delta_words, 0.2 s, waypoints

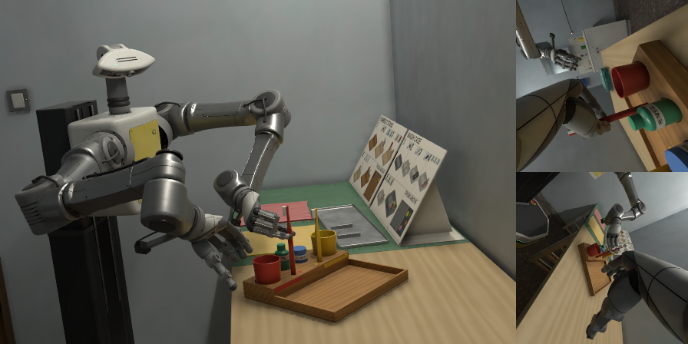R -93 450 1265, 48 87 7, 13 -15 98, 104, tips 9 -10 133, 25 112 135, 6 113 135, -11 113 131. L 26 487 1590, 86 40 -30, 32 3 95, 0, tips 17 -39 134, 17 -62 136, 7 -49 68, -11 -47 60. Base. Camera 1416, -2 20 98, 100 10 0

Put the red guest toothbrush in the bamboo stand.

R right 0t500500500i500500500m500500500r500500500 L down 3 near 1 open 1t501482494i503517493m500500500r500500500 B500500500
